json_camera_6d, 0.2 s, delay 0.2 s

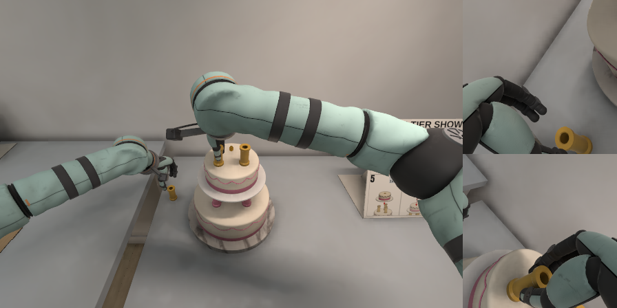R -31 -2 498, 2 76 65, -3 -65 76, 13, tips 13 27 105, 17 54 105, 4 51 106. L -196 84 667, 0 78 63, -26 60 -75, 44, tips 13 -11 105, 17 -67 106, 4 -68 105. Base. Head 0 25. Camera 566, 0 -78 -63
{"right": {"position": [-0.031, -0.002, 0.498], "rotation": [-0.999, 0.036, -0.013, -0.033, -0.651, 0.758], "gripper": 0.013, "thumb": [0.013, 0.027, 0.105], "index": [0.017, 0.054, 0.105], "middle": [0.004, 0.051, 0.106]}, "left": {"position": [-0.196, 0.084, 0.667], "rotation": [0.967, 0.159, -0.201, -0.257, 0.605, -0.754], "gripper": 0.044, "thumb": [0.013, -0.011, 0.105], "index": [0.017, -0.067, 0.106], "middle": [0.004, -0.068, 0.105]}, "base": [0.000, 0.000, 0.000], "head": [0.002, 0.437]}

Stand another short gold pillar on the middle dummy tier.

{"right": {"position": [-0.031, -0.002, 0.499], "rotation": [-0.999, 0.036, -0.012, -0.033, -0.650, 0.759], "gripper": 0.011, "thumb": [0.013, 0.027, 0.105], "index": [0.017, 0.054, 0.105], "middle": [0.004, 0.052, 0.106]}, "left": {"position": [-0.197, 0.095, 0.676], "rotation": [0.967, 0.160, -0.201, -0.257, 0.604, -0.754], "gripper": 0.035, "thumb": [0.013, -0.015, 0.105], "index": [0.017, -0.062, 0.106], "middle": [0.004, -0.063, 0.105]}, "base": [0.000, 0.000, 0.000], "head": [0.002, 0.437]}
